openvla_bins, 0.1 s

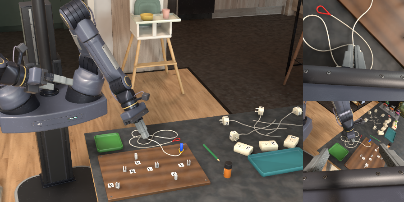R -303 -55 1267, 72 16 68, 70 -10 -71, 110. L -25 135 1531, 43 89 13, -55 38 -74, 2. Camera 849, 1 -89 -45

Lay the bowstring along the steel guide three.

128 128 128 128 128 128 255 131 126 115 126 138 133 14
